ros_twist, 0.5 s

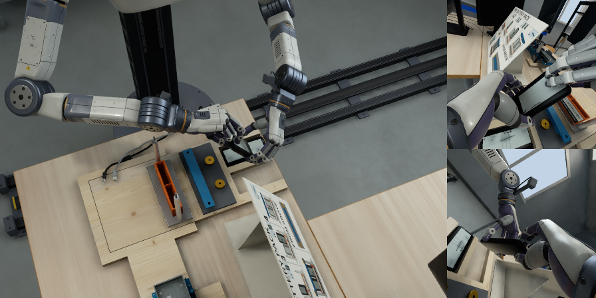R 536 46 193, 46 41 -78, 1 88 47, 11, tips 15 34 123, 24 60 125, 6 60 125, -10 40 63, -21 39 57. L 539 93 124, 0 -81 -59, -100 0 0, 60, tips 14 -3 125, 21 -78 126, 4 -78 125, -13 -77 122, -28 -75 109. Camera 1143 -249 1340, -45 20 -87, 37 93 2

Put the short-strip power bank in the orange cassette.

right_twist: {linear: {x: 0.000, y: 0.000, z: 0.000}, angular: {x: 0.00, y: 0.00, z: 0.00}}
right_gripper: {position: 0.000}
right_thumb: {thumb_x: 0.000, thumb_y: 0.000, thumb_z: 0.000}
right_index: {index_x: 0.000, index_y: 0.000, index_z: 0.000}
right_middle: {middle_x: 0.000, middle_y: 0.000, middle_z: 0.000}
right_ring: {ring_x: 0.000, ring_y: 0.002, ring_z: -0.009}
right_little: {little_x: -0.002, little_y: 0.001, little_z: -0.005}
left_twist: {linear: {x: 0.000, y: 0.000, z: 0.000}, angular: {x: 0.00, y: 0.00, z: 0.00}}
left_gripper: {position: 0.077}
left_thumb: {thumb_x: -0.001, thumb_y: 0.071, thumb_z: 0.003}
left_index: {index_x: 0.001, index_y: -0.060, index_z: 0.006}
left_middle: {middle_x: -0.001, middle_y: -0.039, middle_z: 0.003}
left_ring: {ring_x: 0.000, ring_y: -0.027, ring_z: 0.002}
left_little: {little_x: 0.000, little_y: -0.023, little_z: 0.000}
